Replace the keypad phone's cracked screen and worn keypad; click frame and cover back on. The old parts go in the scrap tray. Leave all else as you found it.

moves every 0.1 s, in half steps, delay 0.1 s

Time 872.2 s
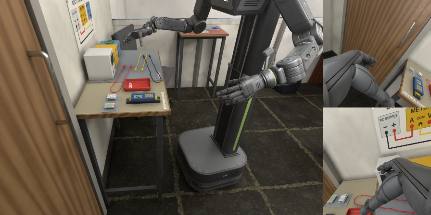C536 R462581511480555419402488517080t513490603i518589604m503590605r489590602l476588586e558571579 L557585394432548555560493580080t513510603i518411604m503410605r489410602l476412586e648554445

hold
B501503500
B504511500
B508523500
B513534500
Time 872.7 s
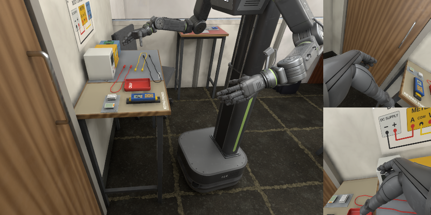C536 R462581509480554419402488517080t513490603i518589604m503590605r489590602l476588586e558571577 L557584392432548555559493580080t513510603i518411604m503410605r489410602l476412586e648554443

B516543500
B519551501
B521556501
B522559500
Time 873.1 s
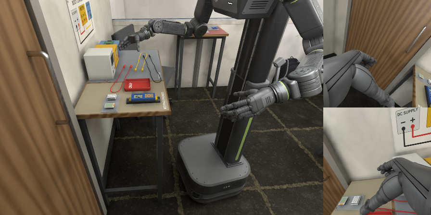C536 R459581482480555419402488517080t513490603i518589604m503590605r489590602l476588586e556571550 L555585366432548555559493580080t513510603i518411604m503410605r489410602l476412586e646555417

B522560500
B521559500
B520555500
B519550500
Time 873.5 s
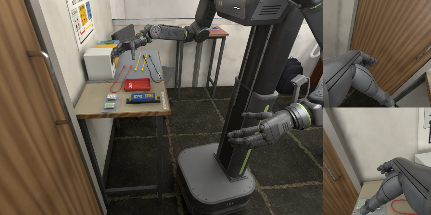C536 R457582458480555419402488517080t513490603i518589604m503590605r489590602l476588586e554571530 L553585342432548555559493580080t513510603i518411604m503410605r489410602l476412586e644554396

B516543501
B512533501
B508522500
B504511500
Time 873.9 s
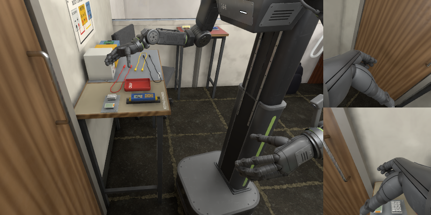C536 R455582438480555419402488516080t513490603i518589604m503590605r489590602l476588586e552571507 L551585322432548555559493580080t513510603i518411604m503410605r489410602l476412586e642554374

hold
hold
hold
hold
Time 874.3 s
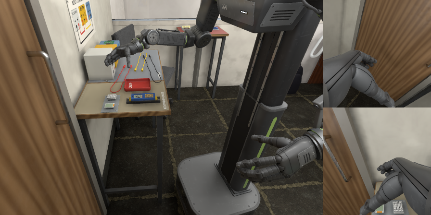C536 R455582439480555419402488516080t513490603i518589604m503590605r489590602l476588586e552571507 L551585322432548555559493580080t513510603i518411604m503410605r489410602l476412586e642554374

hold
hold
hold
hold
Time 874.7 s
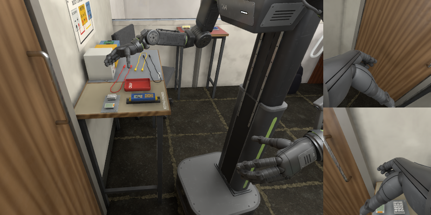C536 R455581438480555419402488516080t513490603i518589604m503590605r489590602l476588586e552571506 L551585322432548555559493580080t513510603i518411604m503410605r489410602l476412586e642554373

hold
R497494497505498507500
R492482488515492520500e478490513
R485462474530484539500e457480529
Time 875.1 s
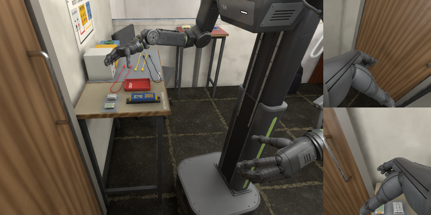C536 R455580437479557420402484514080t513490603i518589604m503590605r489590602l476588586e551570507 L551585322431548555559493580080t513510603i518411604m503410605r489410602l476412586e642555373

R483444465545476561500e436466545
R488432456558466580500e421450557
R503426450568454599500e411430569
R524434452578444610500e409410578
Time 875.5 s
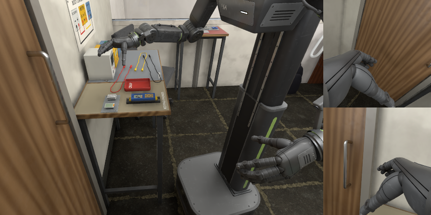C536 R452572431467567433415449491080t513490603i518589604m503590605r489590602l476588586e542566513 L551585322432548555559493580080t513510603i518411604m503410605r489410602l476412586e642555373

R548454465584432615500e415390583
R568484487588424613500e429374584
R580518517591420603500e449366583
R584548552592422590500
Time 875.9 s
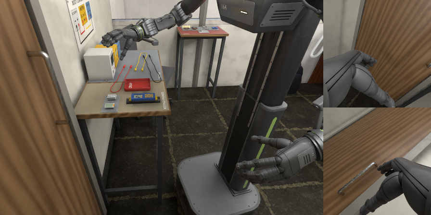C536 R459564426443565450478429433080t513490603i518589604m503590605r489590602l476588586e527548526 L551585322432548555559493580080t513510603i518411604m503410605r489410602l476412586e642555373

R580564582589428572500
R570570603582436555500e504384558
R557564610570448541500
R544554597558462528500
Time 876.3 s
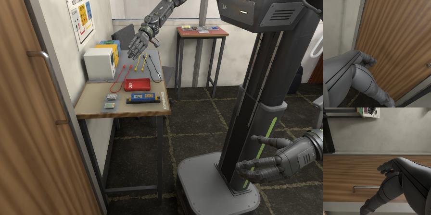C536 R474576443434562458539481410080t513490603i518589604m503590605r489590602l476588586e525522541 L551585322432548555559493580080t513510603i518411604m503410605r489410602l476412586e642555373

R529536571540476515500
R515520541520488507500
hold
R502502504503498500500
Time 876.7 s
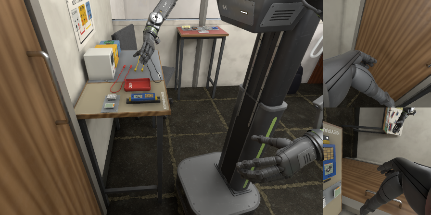C536 R477581452433564461549499413080t513490603i518589604m503590605r489590602l476588586e527516543 L551585322432548555559493580080t513510603i518411604m503410605r489410602l476412586e642555373

hold
hold
hold
R501504498 L503506500
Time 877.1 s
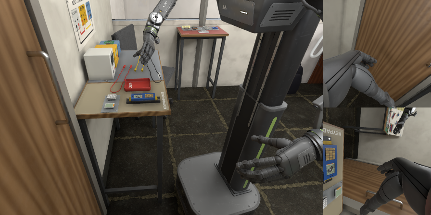C536 R477581452434564462550500413080t513490603i518589604m503590605r489590602l476588586e527516544 L551585322432548555559493580080t513510603i518411604m503410605r489410602l476412586e642555373

R501518498e498518499 L503518500e500518500
R500536500e498536499 L500536500e500536500
R500554500e500552500 L500554500e499552502
R500560500e498558499 L500562500e496556502
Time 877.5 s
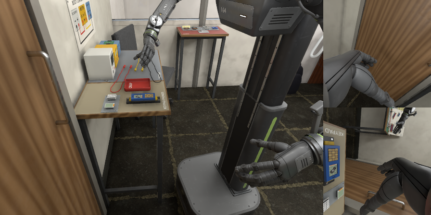C536 R477586452434564462550500413080t513490603i518589604m503590605r489590602l476588586e527519543 L551589322432548555559493580080t513510603i518411604m503410605r489410602l476412586e642557373

R501558498e498556499 L501558498e497554500
R500552500e500552500 L500552500e500550500
R502548501e500550500 L500548500e501548498
R502546501e502548501 L500546500e503548500
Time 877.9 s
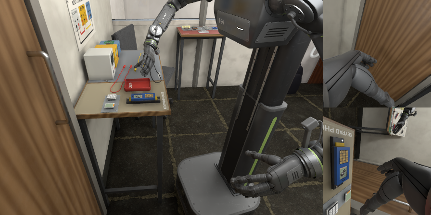C536 R477597452434564462550500413080t513490603i518589604m503590605r489590602l476588586e527531543 L551601322431548555559493580080t513510603i518411604m503410605r489410602l476412586e641569373

R501536498e500542503 L501536498e504546498
R501520498
hold
hold
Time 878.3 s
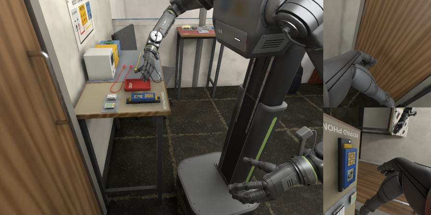C536 R477602452434564462550500413080t513490603i518589604m503590605r489590602l476588586e527536544 L551605322432548555559493580080t513510603i518411604m503410605r489410602l476412586e642575373

hold
L502502501
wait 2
Rr500499500
Ri501500500m501500500r500483501l501493503
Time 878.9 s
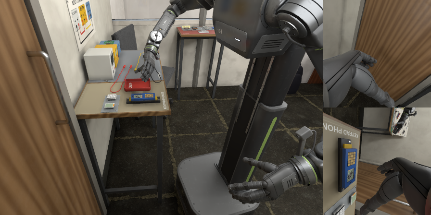C536 R477602452434564462550500413080t513490603i518589604m503590605r489590602l476588586e527536543 L551605322432548555559493580080t513510603i518411604m503410605r489410602l476412586e642575373

Ri502500500r501456489l503469505
Rm502500500r502447464l506449488
Rr502464455l505454464
Rr501488466l505478461
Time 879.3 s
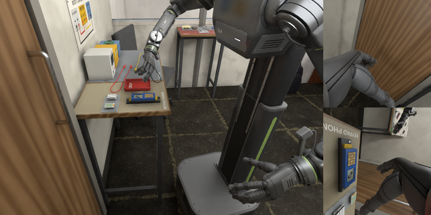C536 R477602452434564462550500413080t513490603i520589604m505590605r491538580l478543584e527536543 L551605322432548555559493580080t513510603i518411604m503410605r489410602l476412586e642575373

Rl501497477
Rr500500496l499502493
R501500498501502498500t500502501i500495501m500497500l500500497
R502506494503506490500t500508501i500492501m500492500r500500499
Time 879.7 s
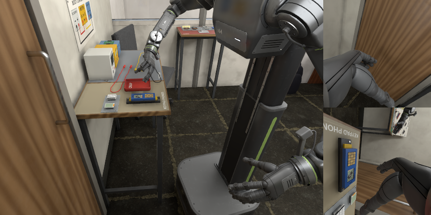C536 R477602452434564462550500413080t513489603i520589604m505590605r491534556l482533552e527536543 L551605322432548555559493580080t513510603i518411604m503410605r489410602l476412586e642575373

R502512488507510480500t500510501m500495500
R503516484509514471500t500507500i500495500m500495500
R503520481510516466500t500504501
R503520481511518465500t500518501i500490501m500489500r500500498l500500498
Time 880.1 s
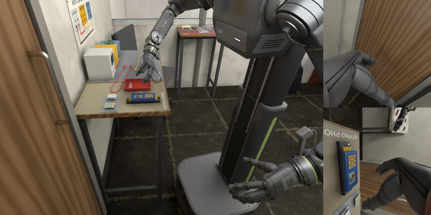C536 R478604451439572467546498411070t513499604i520580605m505583605r492534556l482533550e524536542 L551605322432548555559493580080t513510603i518411604m503410605r489410602l476412586e642575373

R503520481511518465500t499500500i501500500m500497500r501500500l501500500
R501520483511518465500t500496499i500502500r500500501l500500501
R501522483511518465500t500491499m500503500r500500501l500500501
R503522481511518465500
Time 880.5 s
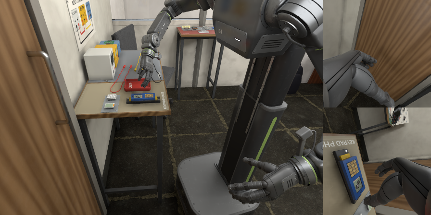C536 R478608448453585478535495406062t512503605i520578606m505578605r492534555l482533550e519539538 L551605322432548555559493580080t513510603i518411604m503410605r489410602l476412586e642575373

R503520481511518465500
R501518483511516465500
R502520486511516465500
R500526487511516465500
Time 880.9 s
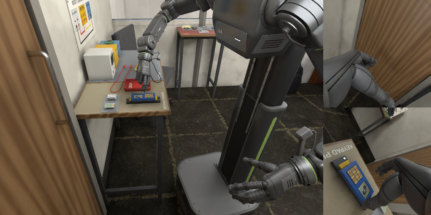C536 R479613445473596490523496403067t513499605i520579606m505579605r492534556l482533550e513544532 L551605322432548555559493580080t513510603i518411604m503410605r489410602l476412586e642575373

R500532487510516466500
R499536489510516466500
R500538494510516469500
R500536497507512480500
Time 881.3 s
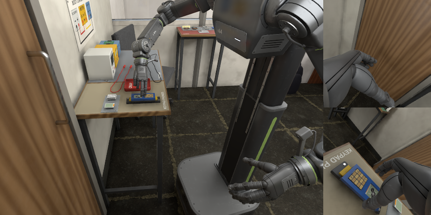C536 R480618443491600497513498401067t513499605i520579606m505579605r492534556l482533550e509547528 L551605322432548555559493580080t513510603i518411604m503410605r489410602l476412586e642575373

R500532500
R502522501
hold
hold
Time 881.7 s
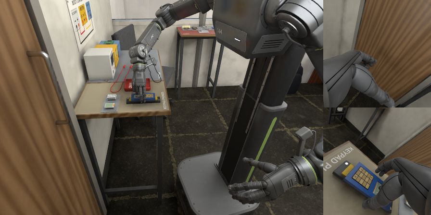C536 R480624443500600500508500400067t513499605i520579606m505579605r492534556l482533550e508550525 L551605322432548555559493580080t513510603i518411604m503410605r489410602l476412586e642575373

hold
hold
Rt500504500i500496500m500495500
hold
Rt500504500m500495500
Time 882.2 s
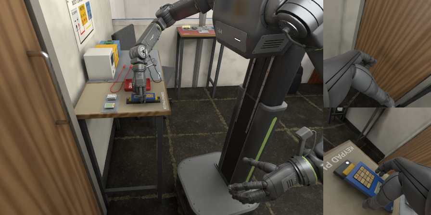C536 R480624443500600500508500400063t513501605i520577606m505577605r492534556l482533550e508550525 L551605322432548555559493580080t513510603i518411604m503410605r489410602l476412586e642575373

Rt500504500i500497500m500495500
Rt500504500i500496500m500495500
Rt500504500m500495500
Rt500504500i500496500m500495500
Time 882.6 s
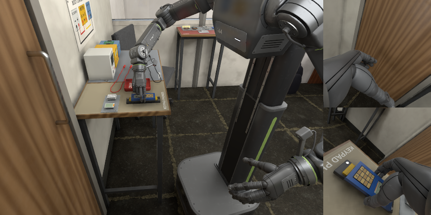C536 R480624443500600500508500400052t513506605i520572606m505570605r492534556l482533550e508550525 L551605322432548555559493580080t513510603i518411604m503410605r489410602l476412586e642575373

Rt500504500i500496500m500495500
Rt500504500i500496500m500500499
Rt500499500i500496500
Ri500499500
Rt501518498i500492499m500490499r500500499l500500499
Rt503536491i499483497m499482496r500500497l501500498
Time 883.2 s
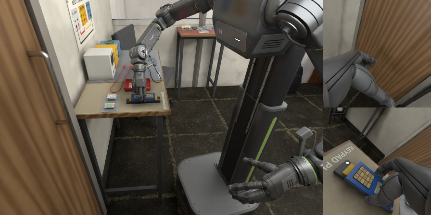C536 R480624443500600500508500400047t513509605i520568606m505568605r492534555l482533550e508550525 L551605322432548555559493580080t513510603i518411604m503410605r489410602l476412586e642575373

Rt505547481i498475494m499476492
R500496500l501500498
R501492498t505547480i498474493m499474491r500500498l501500498
R501486498i498473493r500500498
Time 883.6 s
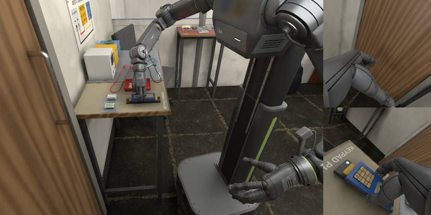C536 R480624443500600500508500400043t513511605i520567605m505568605r492534553l483533547e508550525 L551605322432548555559493580080t513510603i518411604m503410605r489410602l476412586e642575373

R501482498r500500498l500500498
R500480500
R502480501i498474493r500500498l500500498
R500478506
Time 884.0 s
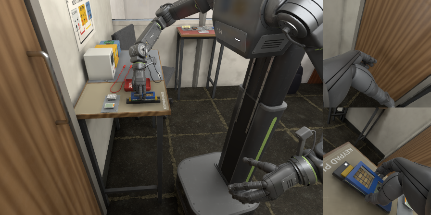C536 R480622443500600500508500400043t513511605i520567605m504567605r492533551l482533546e508549525 L551605322432548555559493580080t513510603i518411604m503410605r489410602l476412586e642575373

R498466514
R494462542r500501498l500501499
R487472581
R483486614
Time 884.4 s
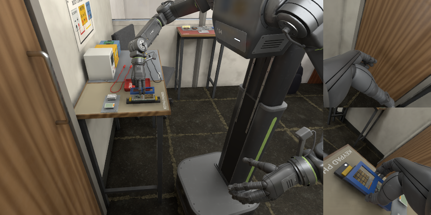C536 R478616450500600500508500400043t513511605i520567605m504567605r492534548l482534544e511545530 L551605322432548555559493580080t513510603i518411604m503410605r489410602l476412586e642575373

R479494631
R476496634
R476496634t504547479r499501499l500501499
R476496634
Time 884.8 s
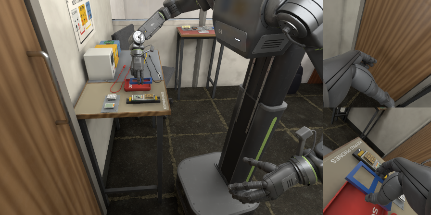C536 R475615470500600500508500400043t513511605i520567605m504567605r492534548l482534544e517540537 L551605322432548555559493580080t513510603i518411604m503410605r489410602l476412586e642575373

R479496634
R479496634
R478496633
R479504618
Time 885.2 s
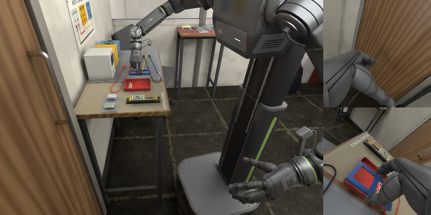C536 R470615497500600499508499400043t512511605i520567605m504567605r491535547l482535543e525534543 L551605322432548555559493580080t513510603i518411604m503410605r489410602l476412586e642575373

R484522594
R490536559
R497542529
R498540509
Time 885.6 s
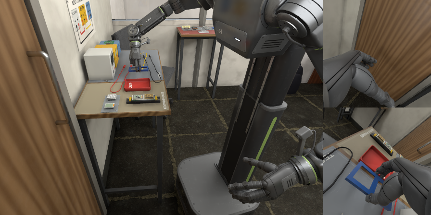C536 R468620510500600499508499400043t512511605i520567605m504567605r491535547l482535543e524537542 L551605322432548555559493580080t513510603i518411604m503410605r489410602l476412586e642575373

R502538501
R501538498
R501536498e486514488 L501500498
R501528498
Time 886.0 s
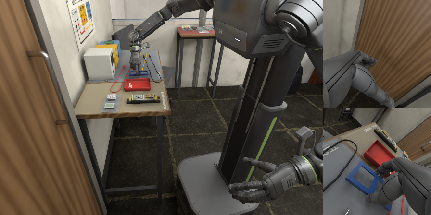C536 R468627510500600499508499400043t512511605i520567605m504567605r491535547l482535543e522540540 L551605322432548555559493580080t513510603i518411604m503410605r489410602l476412586e642575373

R500514500
hold
hold
hold
R501500498
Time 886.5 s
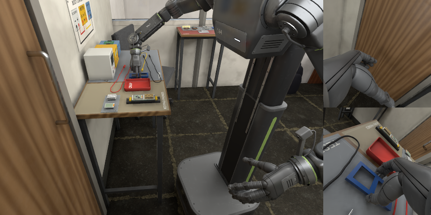C536 R467629510500600500508500400043t512511605i520567605m504567605r491535547l482535543e521541539 L551605322432548555559493580080t513510603i518411604m503410605r489410602l476412586e642575373

Rt503537488i498480495m501480493r500501500
Rt501514498i499493499m501493498
R501498498t500499500i500501500m499500500r500499500
Ri500502500m499501500r500499500
Rt500499500i500502500m499502500
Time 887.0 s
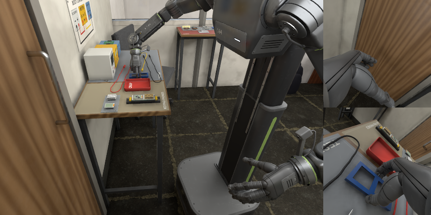C536 R467629510500600500508500400048t512508604i520568605m504568605r491535547l482535543e521541539 L551605322432548555559493580080t513510603i518411604m503410605r489410602l476412586e642575373

Rt500499500i500502500m500502500
Rt500496499i500505500m500506500r500500501l500500501
Rt501491499i500510500m500510500l501498502
Rt501491500i500511500m501511500r500499505l500498504
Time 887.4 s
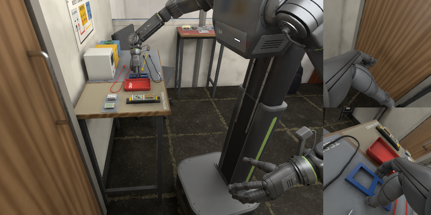C536 R467629510500600500508500400058t512504604i520574605m504574605r492535548l482534544e521541539 L551605322432548555559493580080t513510603i518411604m503410605r489410602l476412586e642575373

Rt501495500i500506500m501506500r500499504l500499503
Ri500500499m501500500
Rt500501500i500498500r500500502l501500501
R501494498l501500501
R501484498r500500502l500500501
